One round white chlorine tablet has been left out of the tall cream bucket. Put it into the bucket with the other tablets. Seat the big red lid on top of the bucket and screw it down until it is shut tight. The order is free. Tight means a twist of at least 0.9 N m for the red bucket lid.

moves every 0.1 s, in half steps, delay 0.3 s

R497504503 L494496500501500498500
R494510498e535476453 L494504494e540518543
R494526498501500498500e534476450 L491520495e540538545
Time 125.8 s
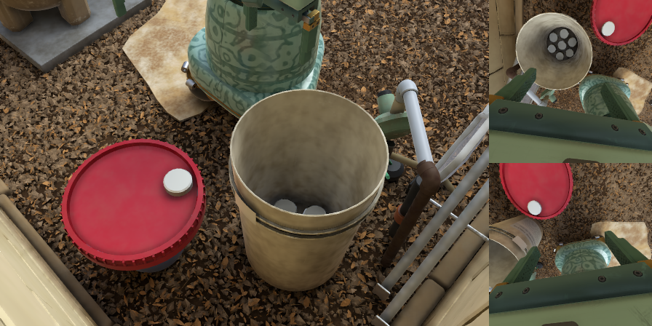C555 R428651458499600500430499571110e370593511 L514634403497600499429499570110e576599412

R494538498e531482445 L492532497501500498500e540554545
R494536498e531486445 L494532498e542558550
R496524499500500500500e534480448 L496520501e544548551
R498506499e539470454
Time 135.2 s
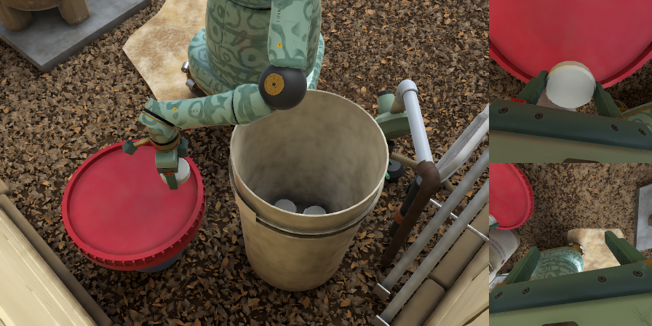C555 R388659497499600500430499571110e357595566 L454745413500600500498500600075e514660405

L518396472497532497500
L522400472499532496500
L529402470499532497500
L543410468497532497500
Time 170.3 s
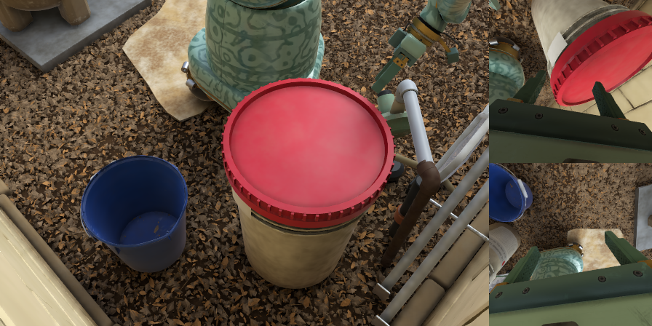C555 R387659498499600500430499571110e358596567 L574694435447580474470453417080e572594410

L499492496522470492500
L498492493520472492500
L498494493520470490500
L496494492520470490500
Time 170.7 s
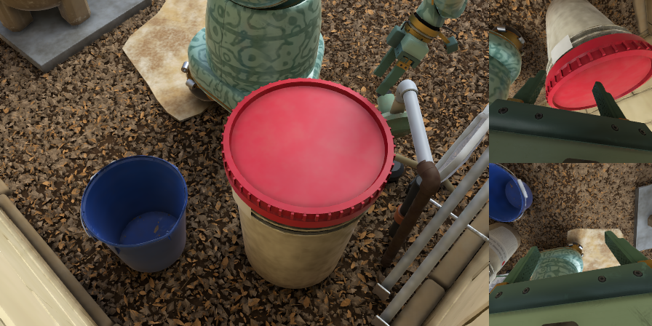C555 R387659498499600500430499571110e358596567 L575692434455587479488471405080e568587409

L496494492518470491500
L497494491516470491500
L497496491516470491500
L497496490516468489500
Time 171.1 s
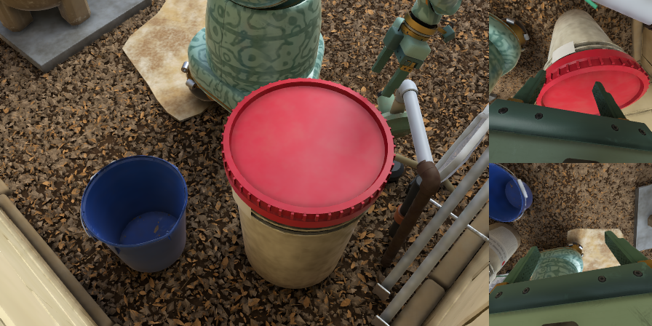C555 R387659498499600500430499571110e358596567 L575690433466593484508486401080e563580408

L495496490515468488500
L495496490515468488500
L495498490512468489500
L495500490511468487500
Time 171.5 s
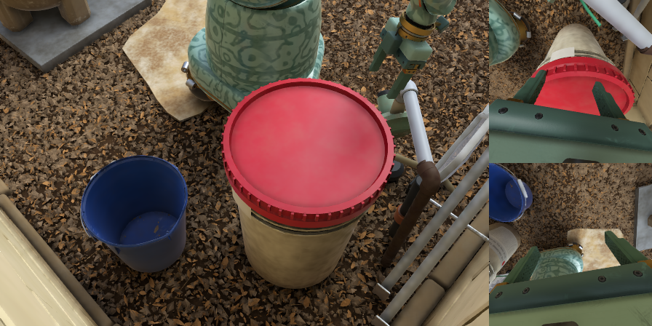C555 R387659498499600500430499571110e358596567 L575689431476597490531497405080e557574406

L495500490511468487500
L496500488511466487500
L494500487509466486500
L493502489507468485500
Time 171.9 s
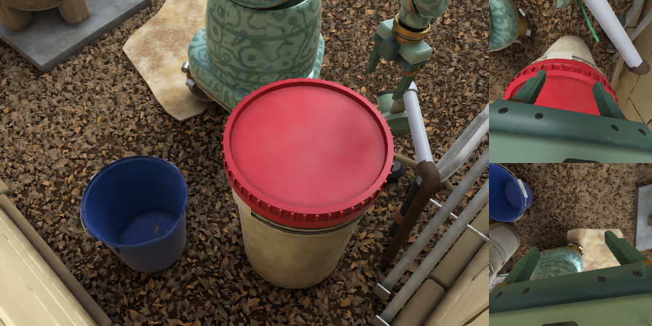C555 R387659498499600500430499571110e358596567 L575688429487599495553503415080e551570406

L493504489506468487500e501522484
L494506487505466491500
L492506487502464494500
L491506489499464497500
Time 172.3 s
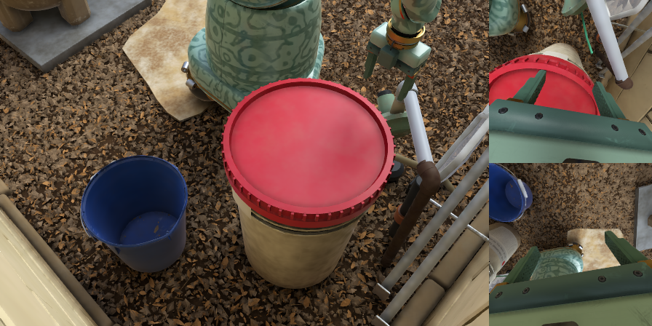C555 R387659498499600500430499571110e358596567 L576687427497600501573503431080e545567405

L491508489498464499500
L489512488498464499500
L489512488498462499500
L491514489498462499500
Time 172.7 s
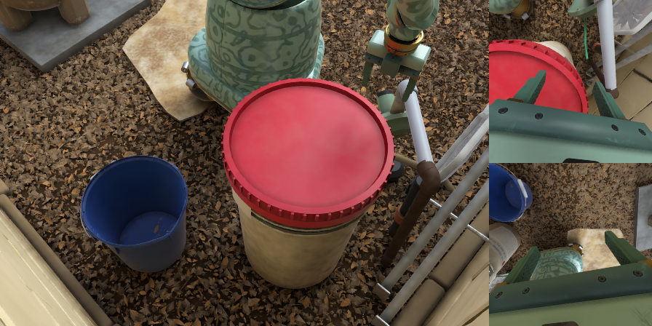C555 R387659498499600500430499571110e358596567 L576687424500600503588501453080e542566404

L491514490498464499500e533536490
L491516490499464497500
L490516492499462497462
L491518495498462499500
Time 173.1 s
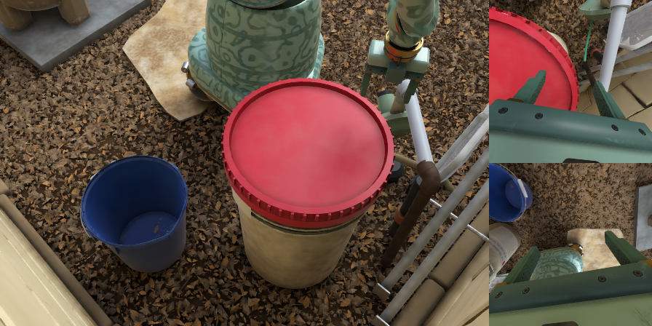C555 R387659498499600500430499571110e358596567 L575689421500600503598501480080e544565405

L491520495498464499500
L491520497498464499500e537540491
L489520501498464499500e537542491
L490520503498462499500e540540494
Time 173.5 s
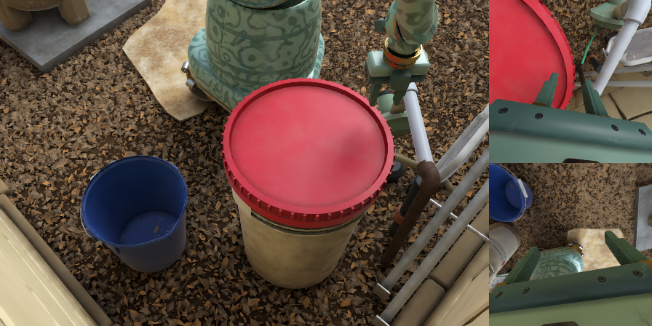C555 R387659498499600500430499571110e358596567 L575691420500600503600500508042e545567405

L491520503499464497500
L491514503499480497500
hold
L490506505498500499500
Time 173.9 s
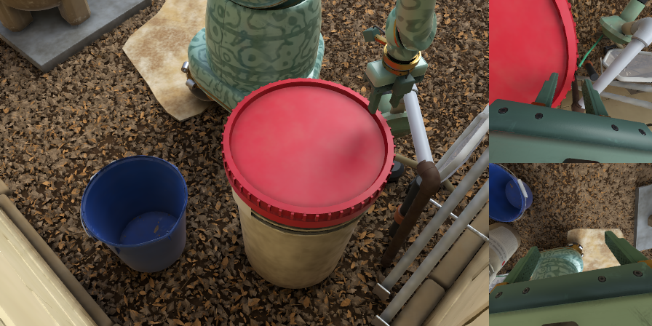C555 R387659498499600500430499571110e358596567 L575694419499600503594499535042e548569405

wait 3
L490508505
L492510506
hold
hold
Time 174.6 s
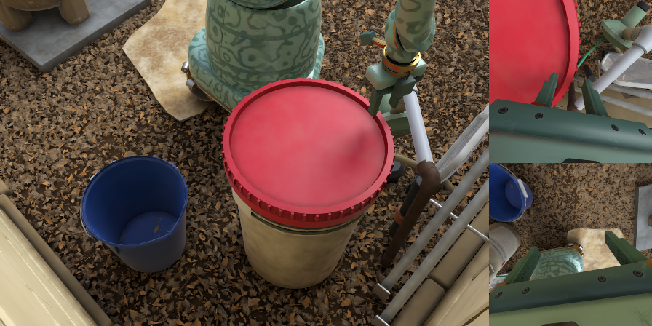C555 R387659498499600500430499571110e358596567 L575695419500600503591499541042e548570405

hold
L490520505496500499494
L492534504495502496500
L493540502495504496500
L491538501495504496500
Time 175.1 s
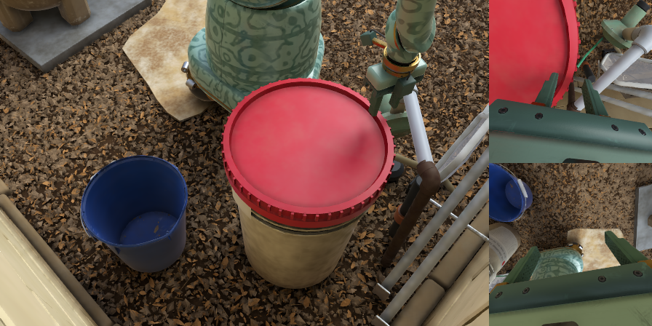C555 R387659498499600500430499571110e358596567 L575695419500600503591499541042e549570404

L491532501495502496500
L491524501497500497500
L489516502
L489518502500500500464
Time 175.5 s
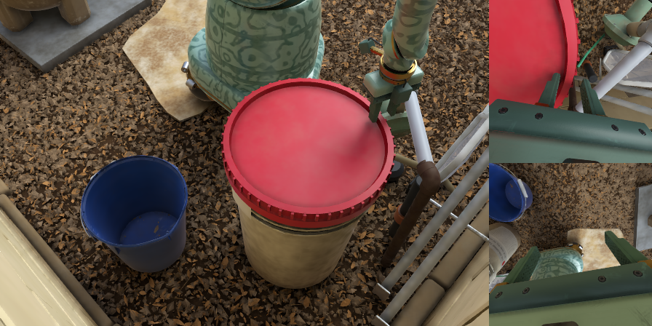C555 R387659498499600500430499571110e358596567 L576702419502600501593498537036e550577401

hold
hold
L498516506
R497500497
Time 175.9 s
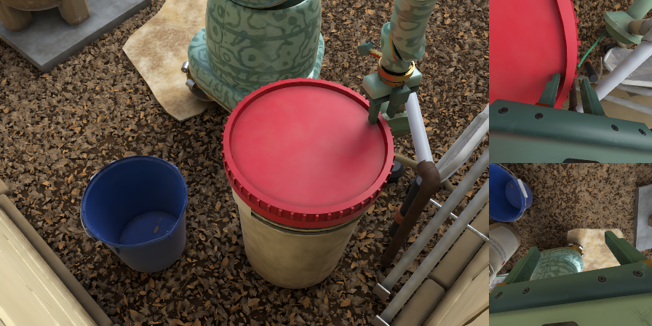C555 R387659498499600500430499571110e357596567 L576703419502600500593498537035e550579400

R495502496
L489516502
hold
hold
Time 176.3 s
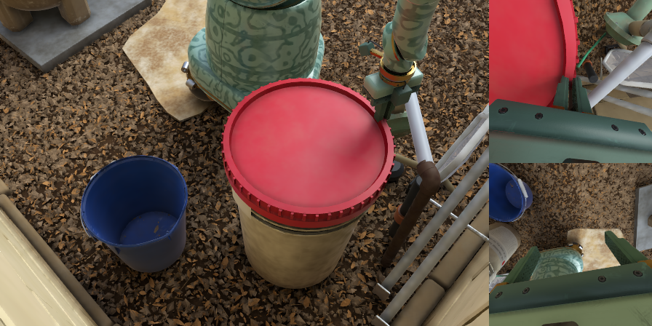C555 R388659498499600500430499571110e358596567 L576703419502600500593498538008e551579401

hold
L494512475499518497500
L500508451499534497500
L498508438499542497500e531516508
L493508439498546499500e527522503
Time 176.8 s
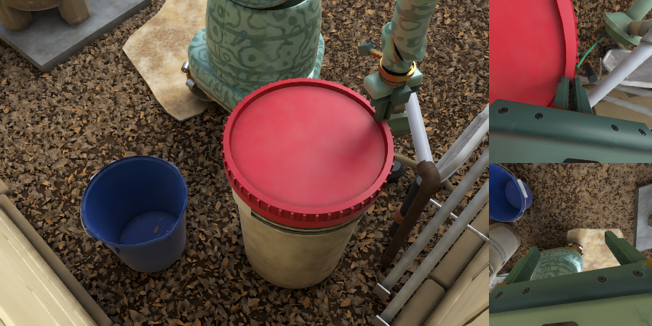C555 R387659498499600500430499571110e358596567 L576703419502600500593498538008e551579400

L491506438498544499500e523526499
L489506439496544499500e515530492
L484506440496542499500e501534484
L482506441496542499500e491544476
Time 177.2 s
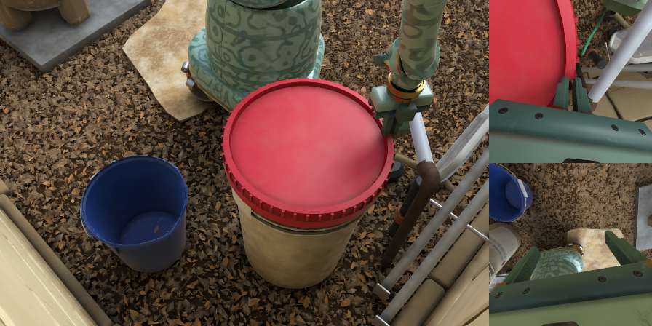C555 R387659498499600500430499571110e358596567 L579703407503600501599497512008e550577401

L477506444496542499500
L474506445496542499500
L470506444496542499500
L467506447496544499500
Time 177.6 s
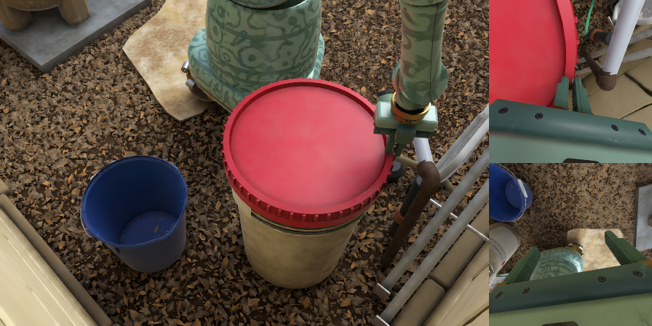C555 R387659498499600500430499571110e358596567 L578703394503600500598497482008e546578399

L465506448496544499500
L465508454496540499500
L474508470496528499500
hold
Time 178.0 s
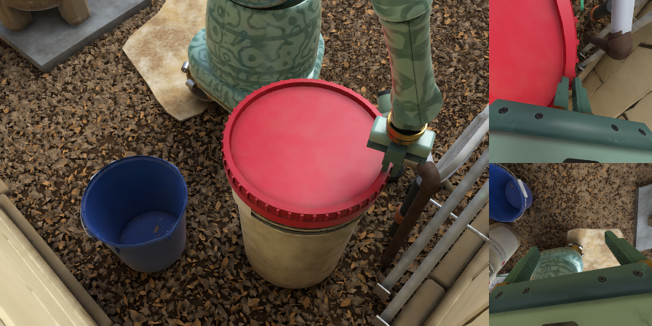C555 R387659498499600500430499571110e358595567 L574703382503600499589497455008e537581394

R497502497
hold
L492508497496508499500
L479508482496520499500
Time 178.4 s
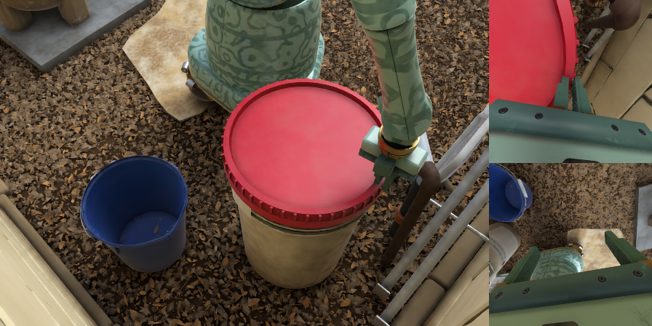C555 R387659498499600500430499571110e358596567 L570704375503600499581497441008e532582393

L465510467496536499500
L455512459496542499500
L451512462498544499500
L450512466498544499500
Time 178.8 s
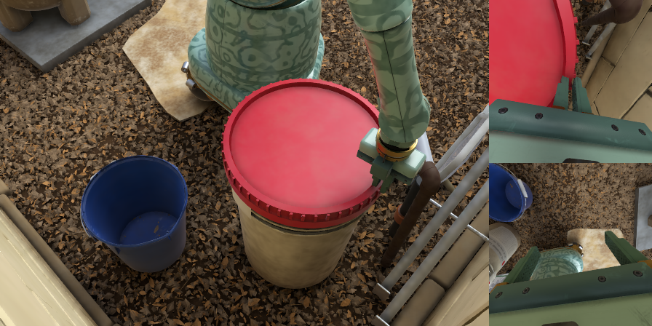C555 R387659498499600500430499571110e358596567 L567704373503600498576497435008e531582393

L447512469498544499500
L446514473498544499500
L443514476498544499500
L441514480498544499500
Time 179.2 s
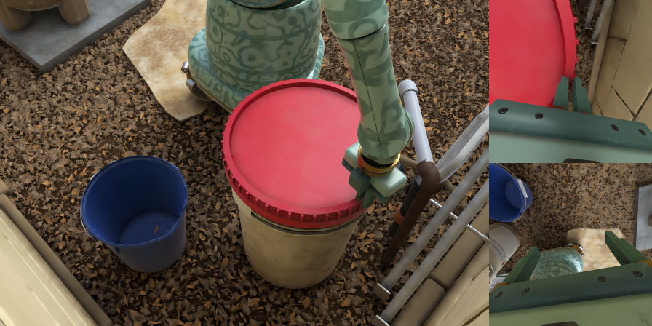C555 R387659498499600500430499571110e358596567 L558704365502600498555497416008e524584391

L440514484498546499500
L439514488498546499500
L439514492499546497500e522522493
L436514495499546497500
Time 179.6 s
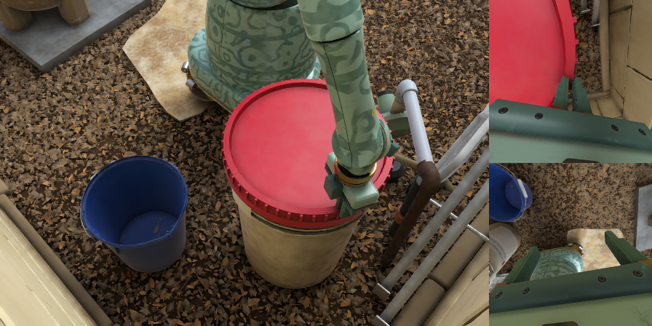C555 R387659498499600500430499571110e358596567 L547704360502600497530496405008e517585391

L439514498499544497500
L461514502500530500500
L478514503500522500500
R496502494
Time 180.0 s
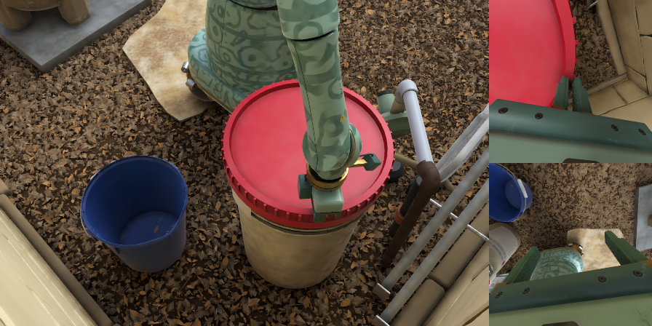C555 R387659498499600500430499571110e358596567 L535704358501600496504496400009e511584391

hold
R495504496 L486514504498514499536
hold
R497504495 L492516506
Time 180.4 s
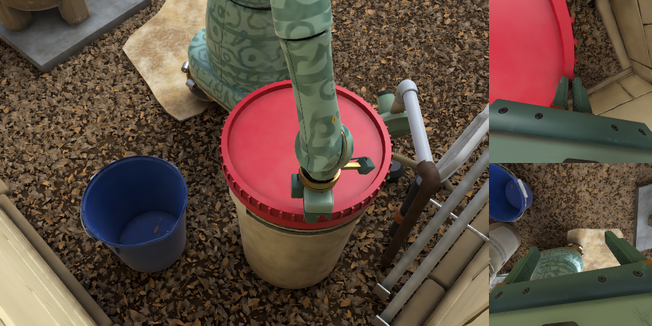C555 R387659498499600500430499571110e358596567 L533704358501600496498496400009e509584391

hold
R497502495 L496514513
L494502513
L496486511
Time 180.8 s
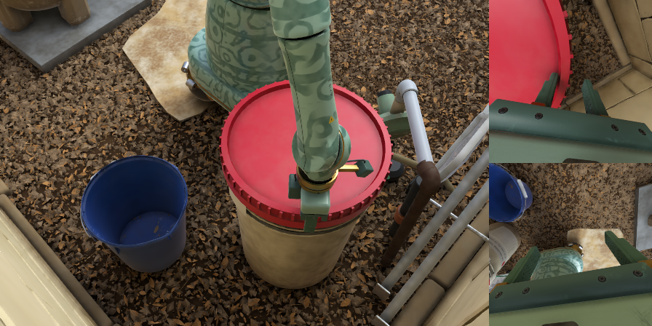C555 R387659498499600500430499572110e358596567 L531704356501600495493495400042e509584391

L497460501
L494438500
L492424499e547452518
L485412493e557442526
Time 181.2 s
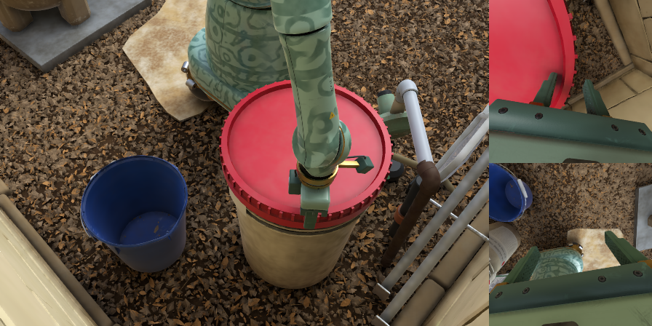C555 R387659498499600500430499571110e357596567 L532701358500600496492496400045e509582392

L485410489497506495500e562446527
L484418486e559456526
L484446484e546480513
L486472485e535498501
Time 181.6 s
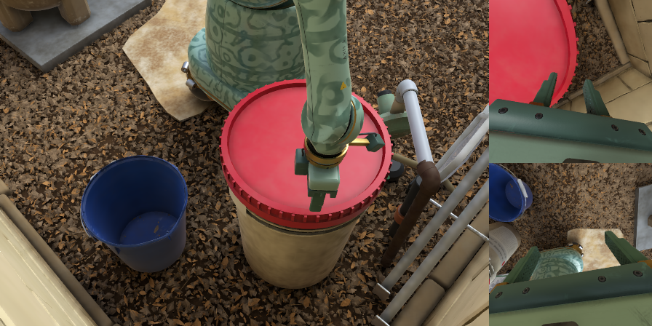C555 R387659498499600500430499571110e358596567 L533687360498600497495497400045e513570397

hold
hold
hold
hold
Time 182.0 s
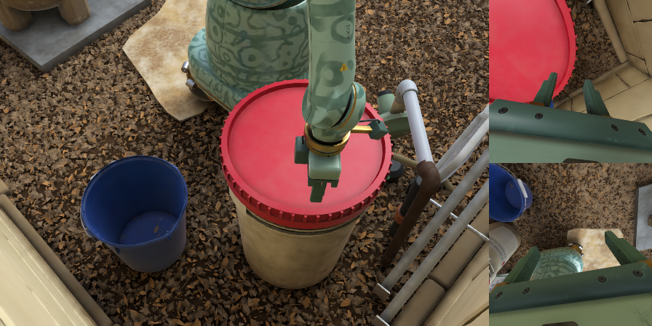C555 R387659498499600500430499571110e358596567 L532680360499600498494498400045e517563402

hold
hold
hold
hold
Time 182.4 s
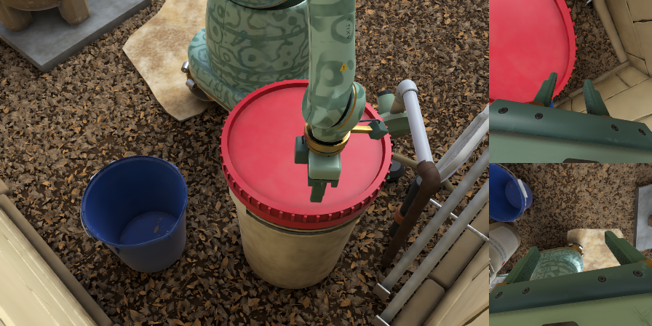C555 R387659498499600500430499571110e358596567 L532680360499600498494498400045e517563402

hold
hold
hold
hold
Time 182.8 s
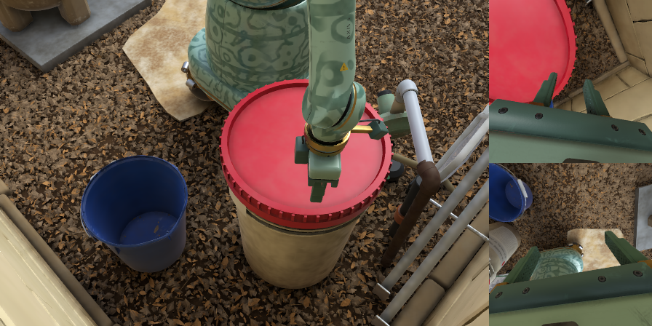C555 R387659498499600500430499571110e358596567 L532680360499600498494498400045e517563402

done
